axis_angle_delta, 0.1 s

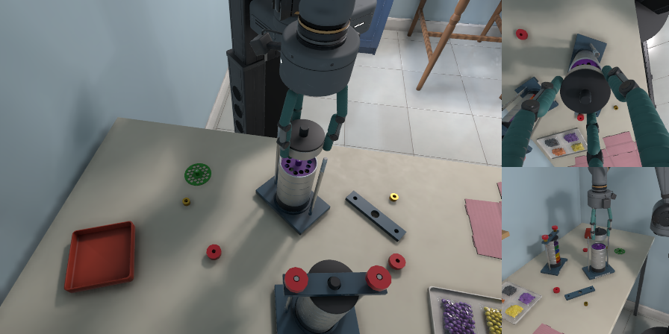R 399 -269 230, 0 -1 -100, -93 37 0, 74. Base. Camera 668 -539 657, -50 30 -81, 54 84 -2

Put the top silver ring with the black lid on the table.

position: 0.0 0.0 1.8; rotation: 0.31 0.90 0.30 0.1; gripper: 6.4
base: 0.0 0.0 0.0
